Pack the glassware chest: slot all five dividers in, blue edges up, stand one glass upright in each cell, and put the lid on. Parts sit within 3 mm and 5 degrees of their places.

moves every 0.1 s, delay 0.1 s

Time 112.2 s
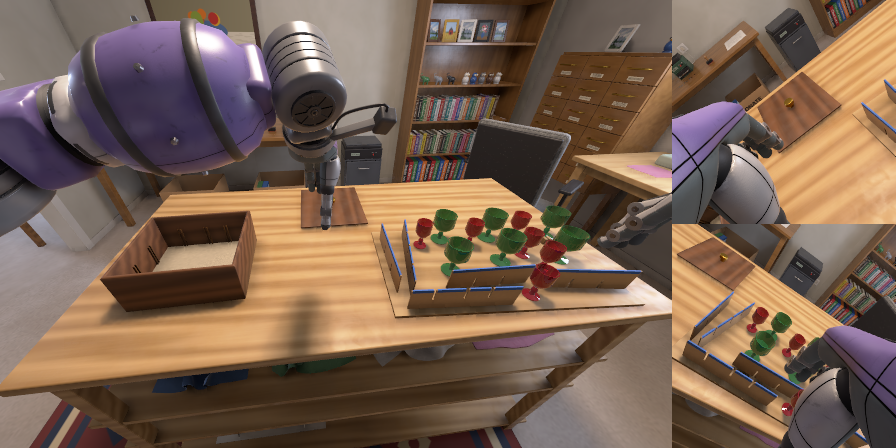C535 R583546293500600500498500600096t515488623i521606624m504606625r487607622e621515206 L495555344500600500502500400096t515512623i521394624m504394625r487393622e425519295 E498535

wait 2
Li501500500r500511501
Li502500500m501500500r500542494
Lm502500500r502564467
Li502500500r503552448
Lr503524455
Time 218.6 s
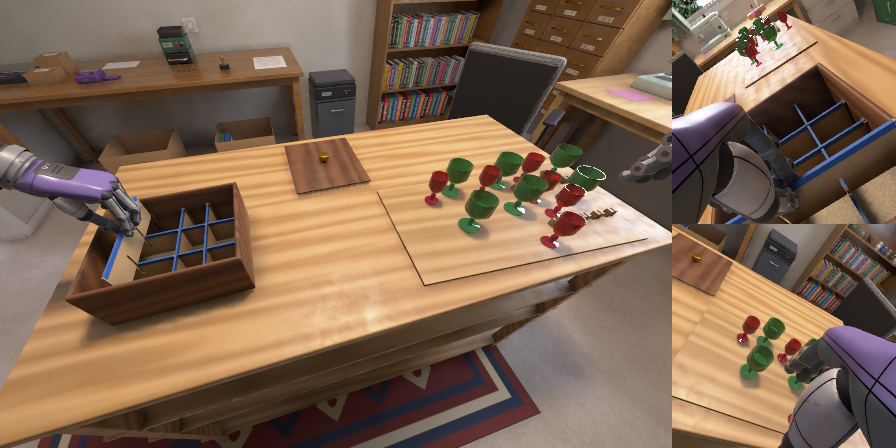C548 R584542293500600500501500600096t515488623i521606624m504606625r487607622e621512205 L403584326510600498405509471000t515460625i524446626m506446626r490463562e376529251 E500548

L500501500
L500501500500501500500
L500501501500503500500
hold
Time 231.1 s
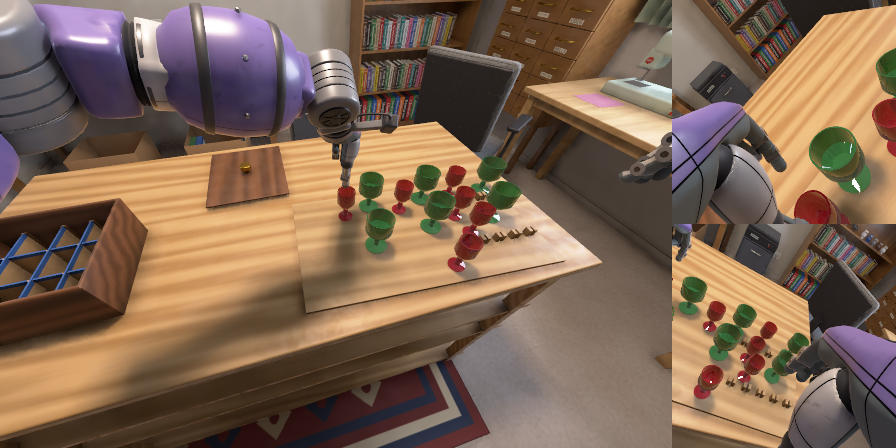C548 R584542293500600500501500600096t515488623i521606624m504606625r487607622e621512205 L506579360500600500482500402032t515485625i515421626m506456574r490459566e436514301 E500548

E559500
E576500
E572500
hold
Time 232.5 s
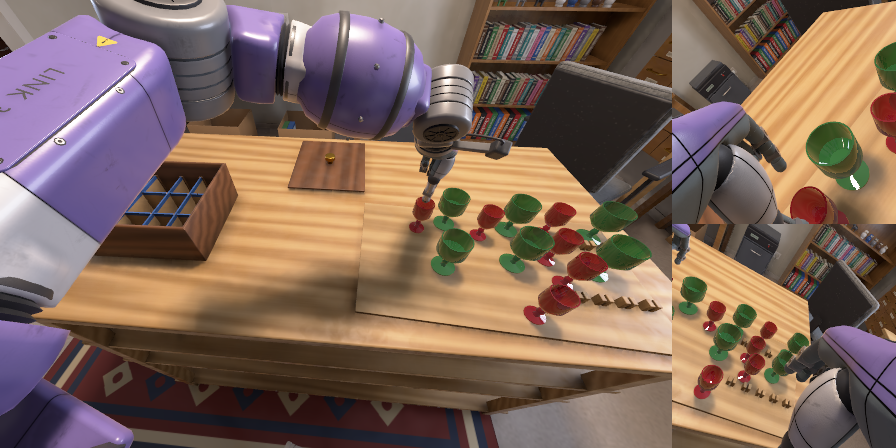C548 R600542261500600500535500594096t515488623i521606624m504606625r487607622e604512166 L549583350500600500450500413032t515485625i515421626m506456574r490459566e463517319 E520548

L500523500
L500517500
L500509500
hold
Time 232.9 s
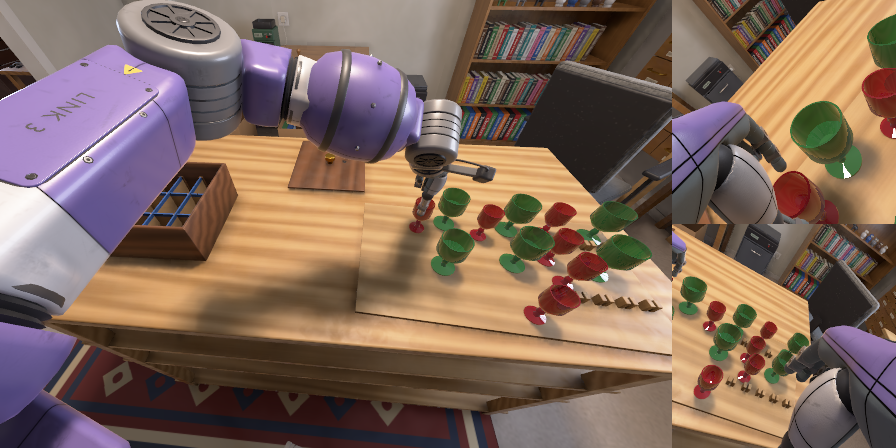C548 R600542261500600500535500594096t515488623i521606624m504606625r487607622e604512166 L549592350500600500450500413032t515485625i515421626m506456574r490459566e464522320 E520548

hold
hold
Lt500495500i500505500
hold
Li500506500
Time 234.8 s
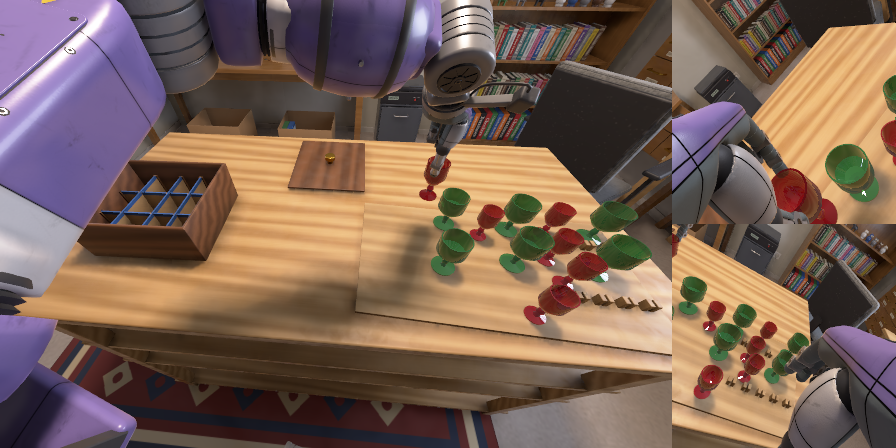C548 R600542261500600500535500594096t515488623i521606624m504606625r487607622e604512166 L545562350500600500448500414022t515480624i515428626m506456566r490459558e453505317 E520548

L433493495499509500500e429500493
L428499495499510501500m500499498r500499498e425508488
L427502495499510501500e425512481
L428501494500510500500e430514474
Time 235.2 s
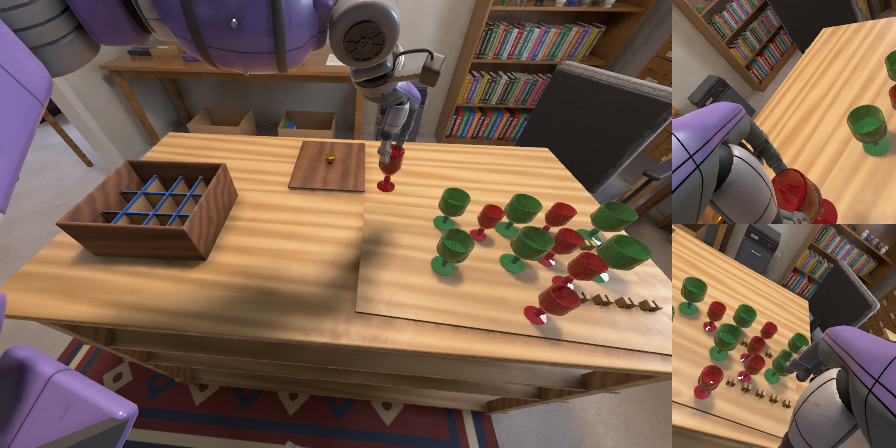C548 R600542261500600500535500594096t515488623i521606624m504606625r487607622e604512166 L517559348500600500438500422022t515480624i515428626m506456563r490458556e424507312 E520548

L428502494499509500500
L427502494499509501500
L428501494499510501500
L428501495499510501500
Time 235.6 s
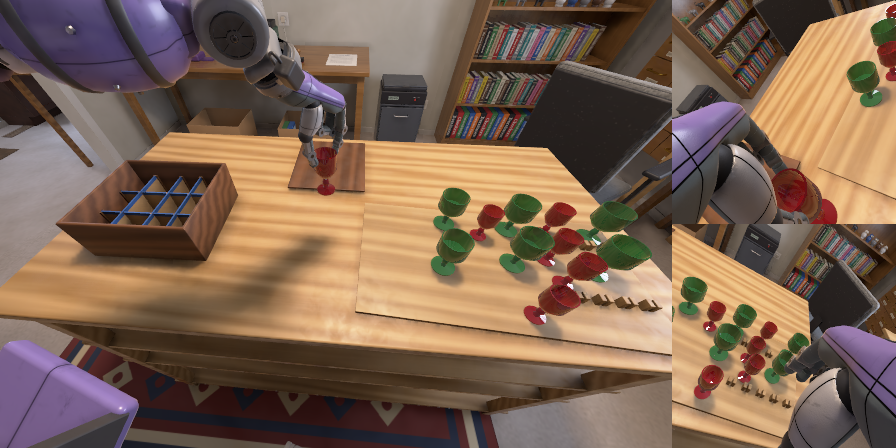C548 R600542261500600500535500594096t515488623i521606624m504606625r487607622e604512166 L487559346500600500428500431023t515480624i515428626m506455563r490457556e397516298 E520548

L428501495499510500500
L429502495500510500500
L428502495500510500500
L428501495499509501500
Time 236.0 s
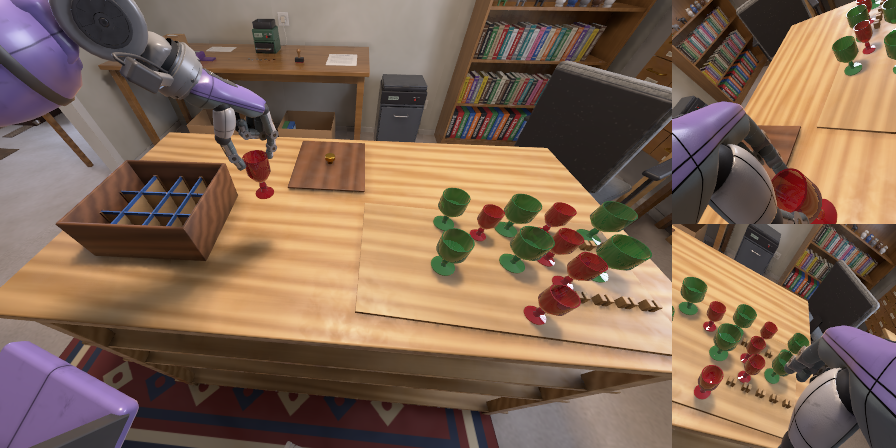C548 R600542261500600500535500594096t515488623i521606624m504606625r487607622e604512166 L458559343501600500419501442023t515480624i515428626m506455563r490457556e382526279 E520548

L427501495499509501500
L427501495499510501500e490515473
L426502495499510501500e494514479
L433501495500509501500e497511487
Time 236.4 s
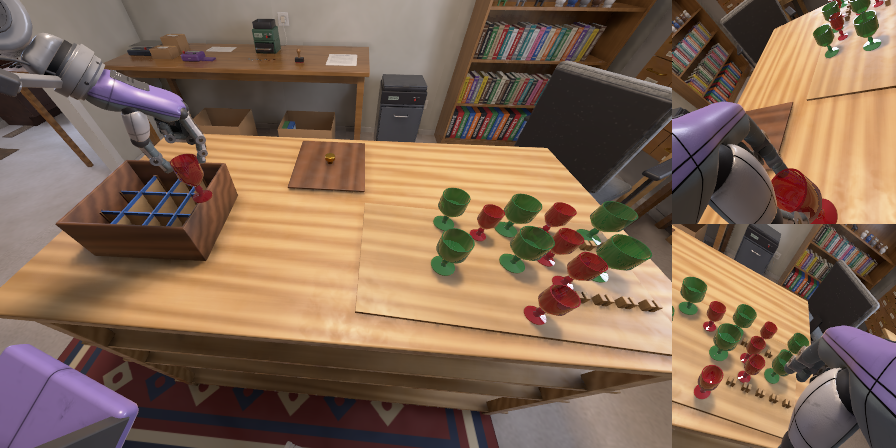C548 R600542261500600500535500594096t515488623i521606624m504606625r487607622e604512166 L428559341501600500411501454023t515480624i515428626m506455563r490457556e377532267 E520548

L438502495500508501500
L454506497499506501500
L472512499499503501500
L489512500
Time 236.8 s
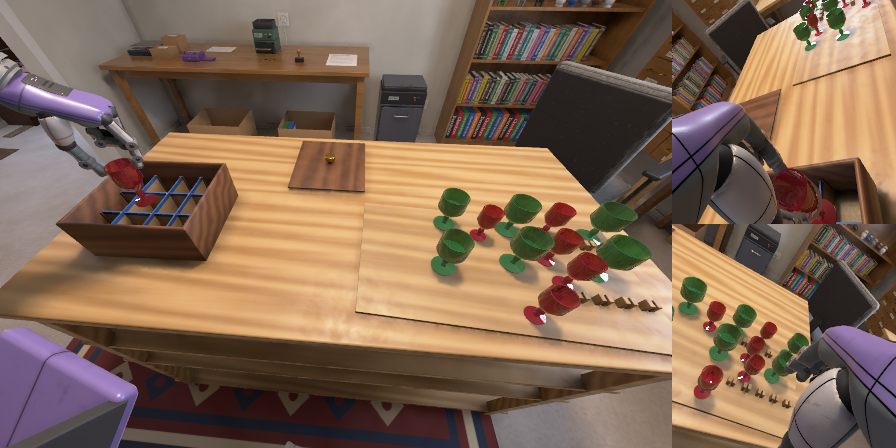C548 R600542261500600500535500594096t515488623i521606624m504606625r487607622e604512166 L405561340501600500407501463023t515480624i515428626m506455563r490457556e377535265 E520548

L496507500
L499502500
hold
hold
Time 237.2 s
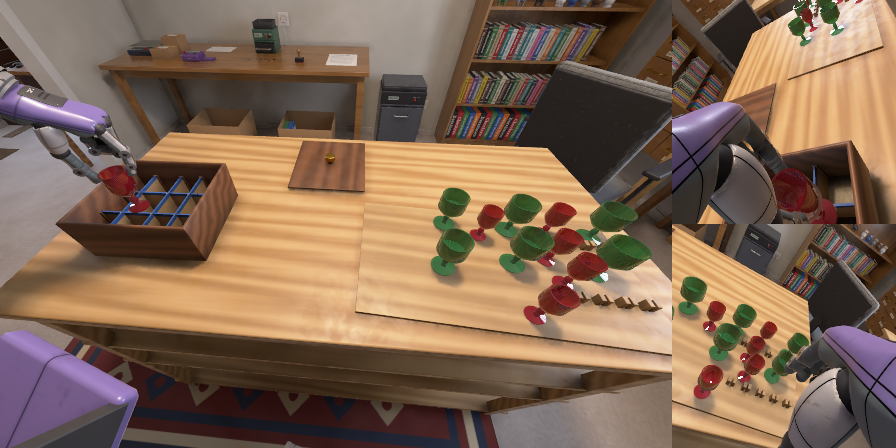C548 R600542261500600500535500594096t515488623i521606624m504606625r487607622e604512166 L403564340500600500407500463023t515480624i515428626m506455563r490457556e376535264 E520548

L500507500
L500516500
L500525500
L500530500
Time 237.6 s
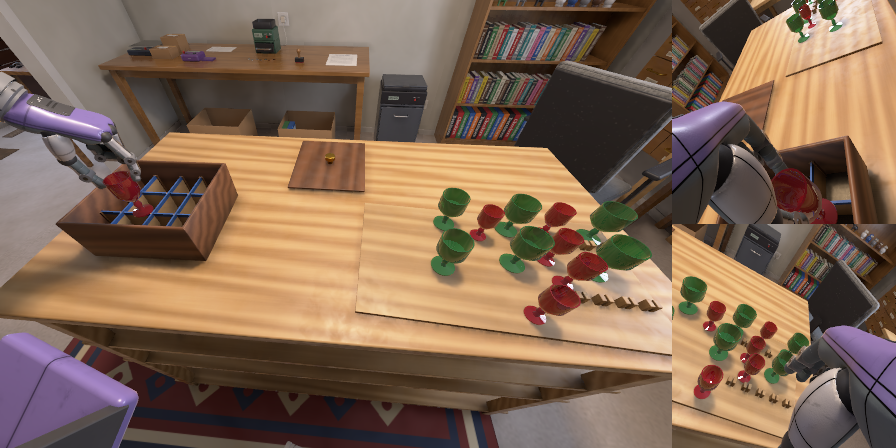C548 R600542261500600500535500594096t515488623i521606624m504606625r487607622e604512166 L403570340500600500407500463023t515480624i515428626m506455563r490457556e376536263 E520548

L499532500
L499532499
L500529499
L501524500e500503499
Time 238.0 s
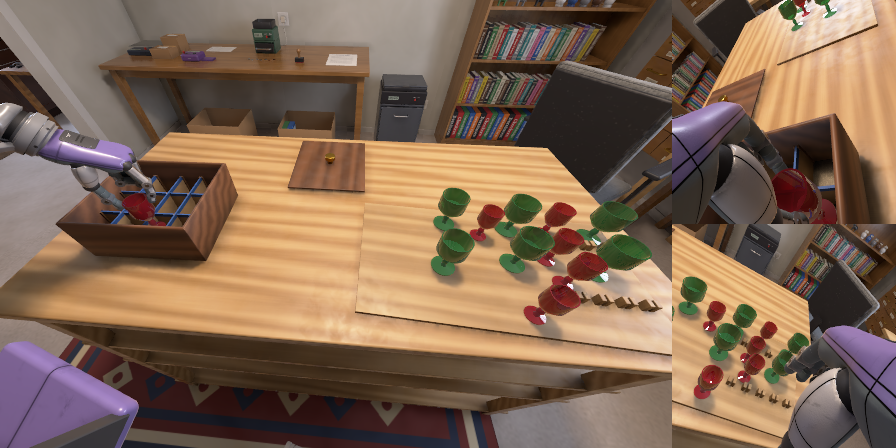C548 R600542261500600500535500594096t515488623i521606624m504606625r487607622e604512166 L403581340500600500407500463023t515480624i515428626m506455563r490457556e376536262 E520548

L500520501e501505502
L500518500
L500514500
L500512499
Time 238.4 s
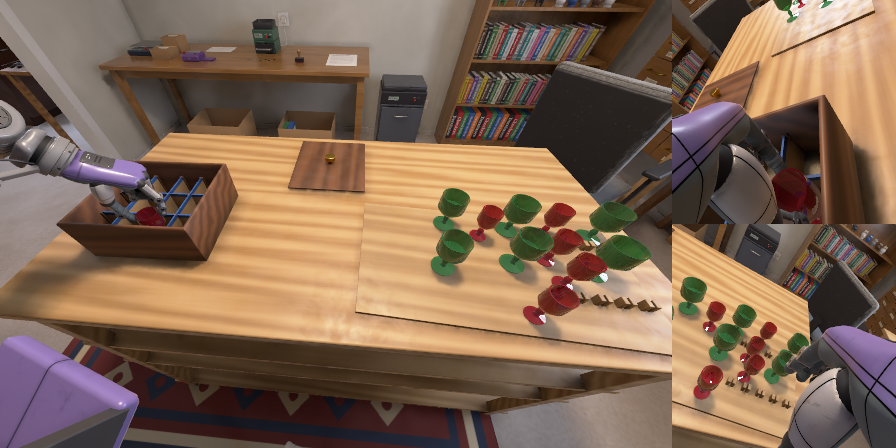C548 R600542261500600500535500594096t515488623i521606624m504606625r487607622e604512166 L403590340500600500407500463023t515480624i515428626m506455563r490457556e376538262 E520548

L500506500
hold
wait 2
Lt500493499i501507499
Lt501500500i500501500
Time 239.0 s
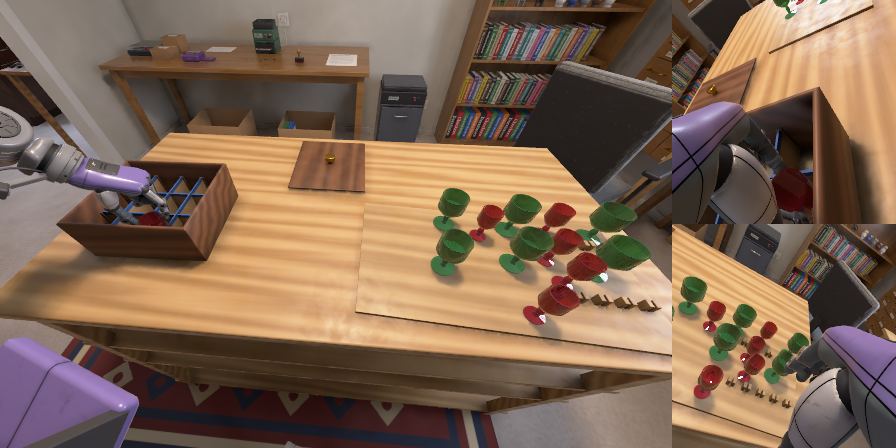C548 R600542261500600500535500594096t515488623i521606624m504606625r487607622e604512166 L403593340500600500407500463023t515480624i515428626m506455563r490457556e376538262 E520548

Lt500501500i500499500
Lt500501500i500498500
Lt500502500i500498500
Lt500503500i500497500
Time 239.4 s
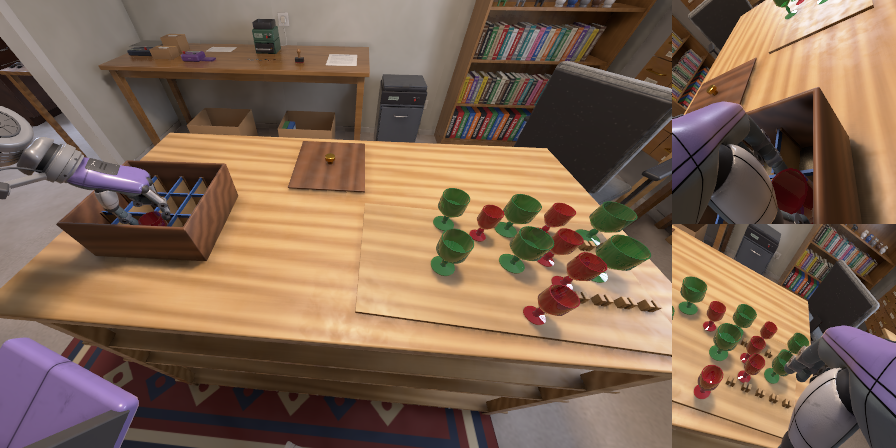C548 R600542261500600500535500594096t515488623i521606624m504606625r487607622e604512166 L403592340500600500407500463027t516482625i515425626m506455563r490457556e376538262 E520548

hold
Lt500501500i500498500m500501504r500501503
Lm500500506r500501505
Lm500500506r500501505
Lt499499500m500500506r500501506
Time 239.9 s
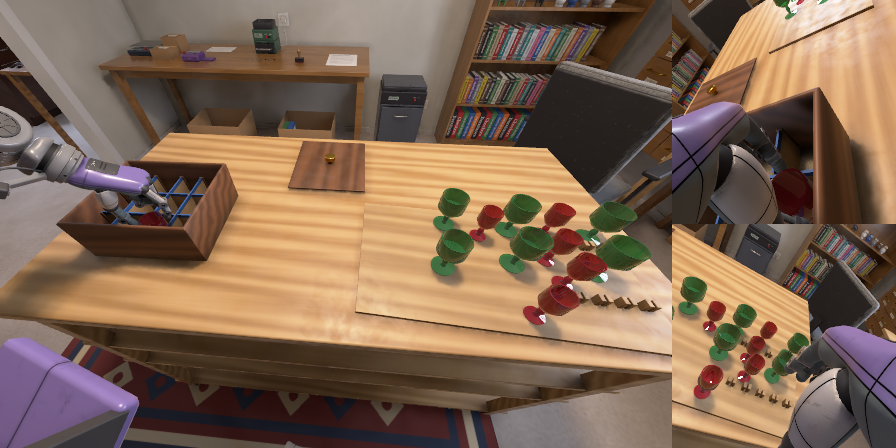C548 R600542261500600500535500594096t515488623i521606624m504606625r487607622e604512166 L403592340500600500407500463029t516484625i515423626m506456568r490458560e376538262 E520548

Lm500500505r500501505
Lm500500504r500501504
hold
Lr500500501
L500495500t500502500i500498500r500500501
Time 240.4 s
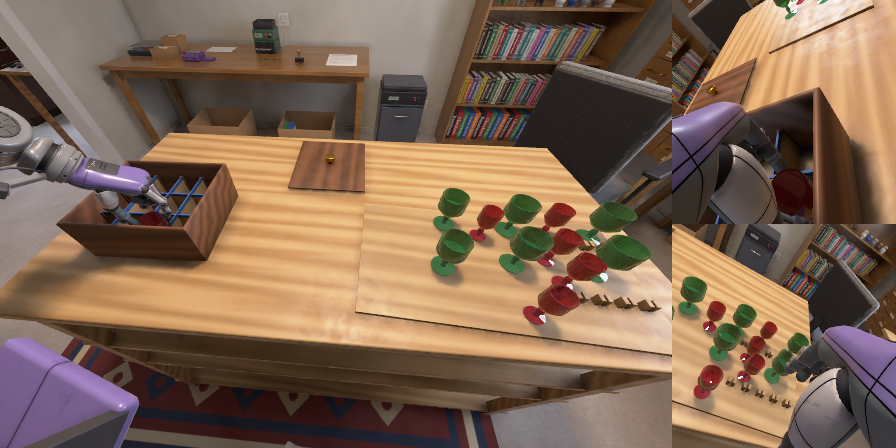C548 R600542261500600500535500594096t515488623i521606624m504606625r487607622e604512166 L403592340500600500407500463029t515483625i515423626m506456574r490460565e376538262 E520548

L500486500
L505475500500501500500t500502500
L515466500501502500500
L533468500502503501500
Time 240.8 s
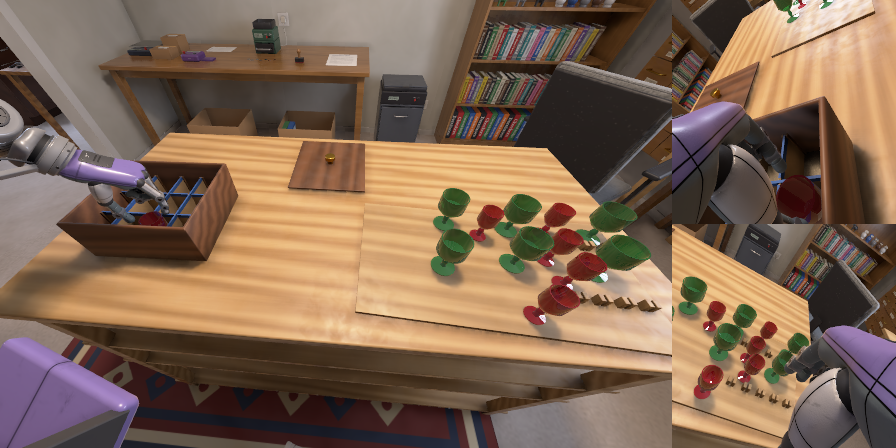C548 R600542261500600500535500594096t515488623i521606624m504606625r487607622e604512166 L405585340500600500407500464031t515485625i515421626m506456574r490460566e376537262 E520548

L553482500504505501500
L566495500505506502500
L570500501505506501500
L571501501506506501500
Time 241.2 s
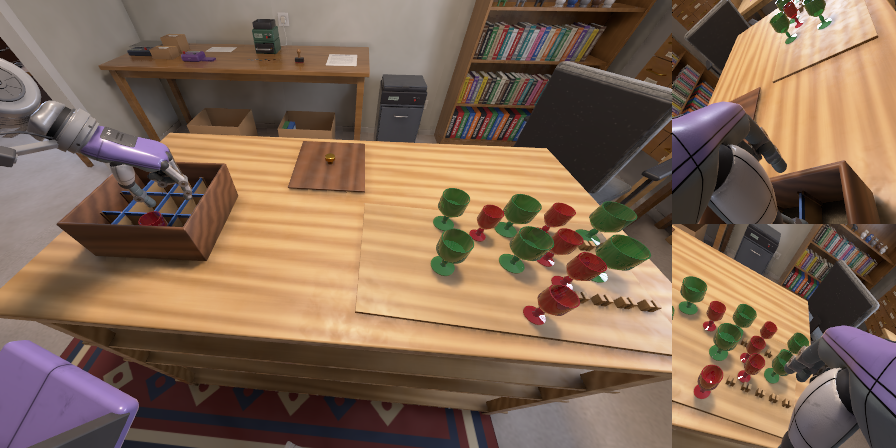C548 R600542261500600500535500594096t515488623i521606624m504606625r487607622e604512166 L427578340498600506404499471031t515485625i515421626m506456574r490460566e377534267 E520548

L570501500506506501500
L571501500506506501500
L571501500506506500500
Re500501500 L571501500506506500500e526481544
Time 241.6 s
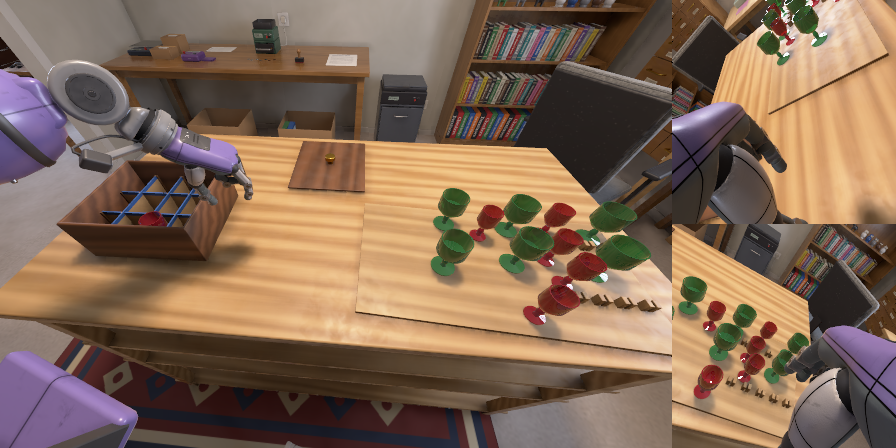C548 R600542261500600500535500594096t515488623i521606624m504606625r487607622e604512166 L453579340496599513403499478031t515485625i515421626m506456574r490460566e381529277 E520548

L569501500506506500500e532479545
L569500501506506501500e539477546
L571501501506507501500e546479546
L571500501507506500500e553482543
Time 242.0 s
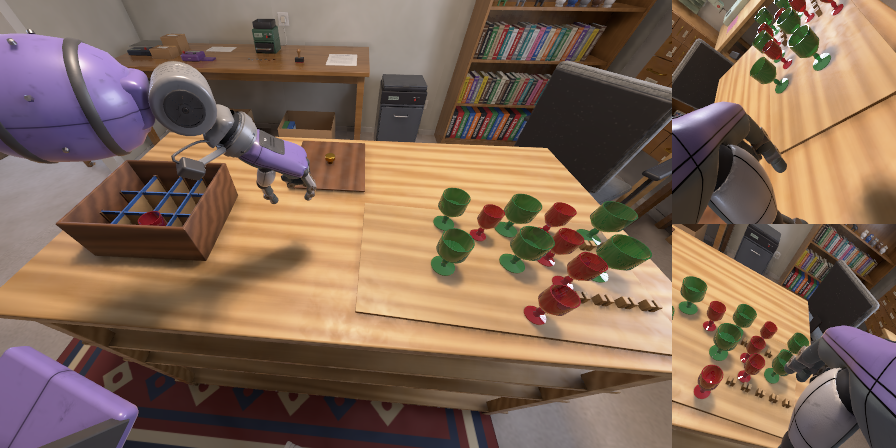C548 R600542261500600500535500594096t515488623i521606624m504606625r487607622e605512166 L486578340497597523401499488031t515485625i515421626m506456574r490460566e399518300 E520548

L570501501507506500500e555486538
L571501501506506500500e559489534
L570501502506506499500e561493528
L570500502507506499500e564497523
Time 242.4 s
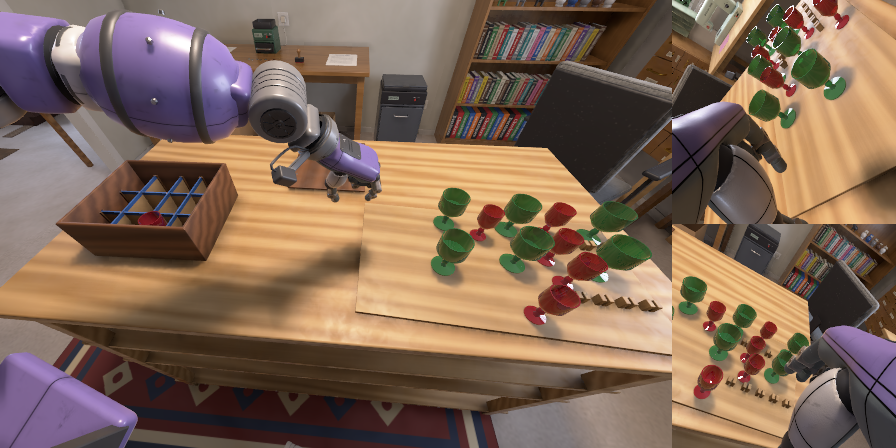C548 R600542261500600500535500594096t515488623i521606624m504606625r487607622e604512166 L515579340498595531400499497031t515485625i515421626m506456574r490460566e424514314 E520548

L571501501507506500500e566500518
L571500502507506499500e566502512
L570502502506506499500e565504506
L571500502507506499500e566506501
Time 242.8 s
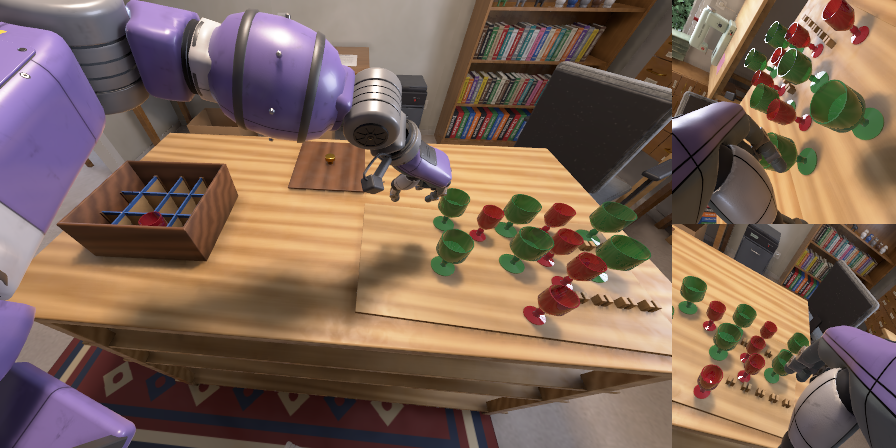C548 R600542261500600500535500594096t515488623i521606624m504606625r487607622e604512166 L541579340501593538400500504031t515485625i515421626m506456574r490460566e444514319 E520548

L569500502507506499500e564506495
L566501502507506499500
L559501503506505499500
L546503503505504499500
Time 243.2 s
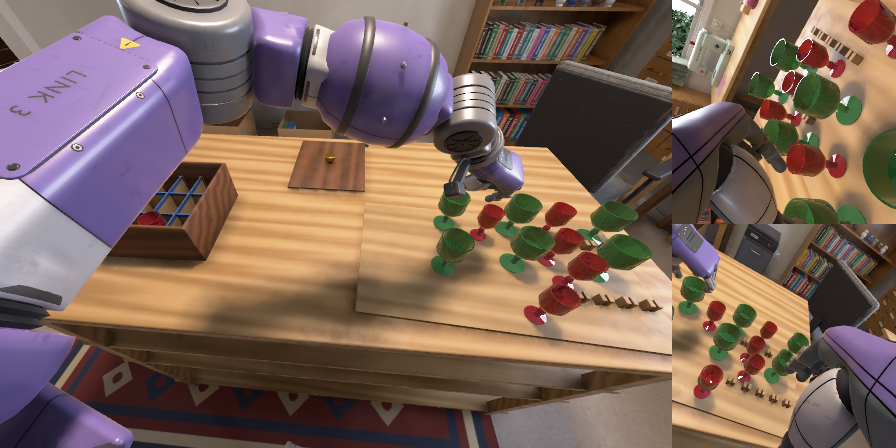C548 R600542261500600500535500594096t515488623i521606624m504606625r487607622e604512166 L573579340506589546401500514031t515485625i515421626m506456574r490460566e477518316 E520548

L527507503
L513508503502501499500
hold
hold
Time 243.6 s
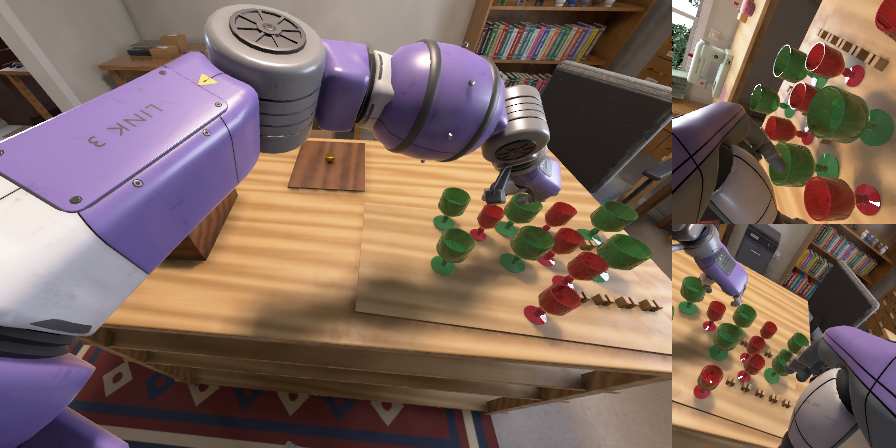C548 R600542261500600500535500594096t515488623i521606624m504606625r487607622e604512166 L583581341509587549402500517031t515485625i515421626m506456574r490460566e484522313 E520548

hold
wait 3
L499501501
hold
hold
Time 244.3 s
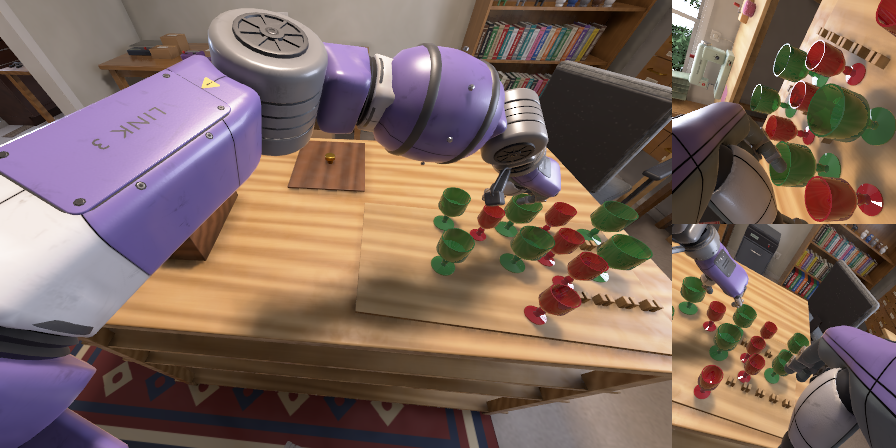C548 R600542261500600500535500594096t515488623i521606624m504606625r487607622e604512166 L583582341509587549402500517031t515485625i515421626m506456574r490460566e484522314 E520548

hold
L500507500
L500514500
L500518500e504506499
